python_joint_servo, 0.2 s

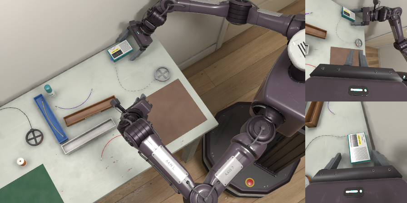R joints 71 1 -51 39 -59 -14 -136, 709 96 20, 34 61 -72, 87 -49 0, 96. L joints 94 83 -76 99 -71 40 -80, 496 308 178, 27 -71 -65, -44 -69 58, 16. Torso joints 577. Base. Camera 172 728 1611, 18 -29 -94, -85 -53 0
right.servo_j([1.245, 0.018, -0.892, 0.681, -1.027, -0.246, -2.376])
right.gripper.move(0.096)
left.servo_j([1.641, 1.450, -1.320, 1.728, -1.243, 0.704, -1.390])
left.gripper.move(0.016)
torso.move(0.577)
base.move(0.000, 0.000, 0.000)

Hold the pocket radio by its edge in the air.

right.servo_j([1.247, 0.017, -0.893, 0.678, -1.028, -0.245, -2.375])
right.gripper.move(0.056)
